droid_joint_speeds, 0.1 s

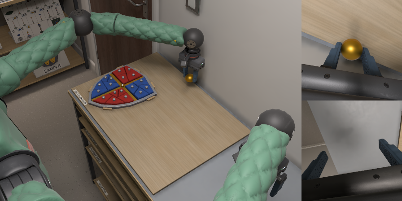R joints -7 115 14 108 115 -88 22, 622 -582 272, 0 0 -100, 0 100 0, 110. L joints 94 22 -93 76 -87 89 -114, 918 19 75, 1 0 -100, -20 98 0, 43. Torso joints 511. Base. Camera 82 -834 1084, 42 58 -70, 81 -59 -1

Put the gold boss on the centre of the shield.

[0.00, 0.00, 0.00, 0.00, 0.00, 0.00, 0.00, 0.00, 0.04, 0.17, -0.02, 0.30, -0.02, -0.01, 1.57, 0.70, 0.000, 0.000, 0.000, 0.00]
